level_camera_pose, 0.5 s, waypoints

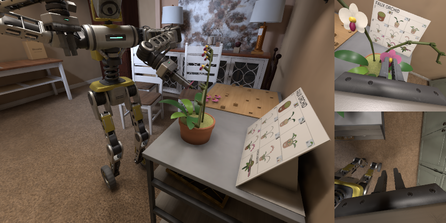R -366 78 630, 9 99 -11, -33 -7 -94, 19. L 78 195 614, 79 57 -23, -28 1 -96, 10. Base. Camera 1244, 0 46 89, 100 0 0
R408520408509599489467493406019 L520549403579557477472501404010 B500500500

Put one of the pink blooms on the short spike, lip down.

R409520408 L529552401579557477472501404000
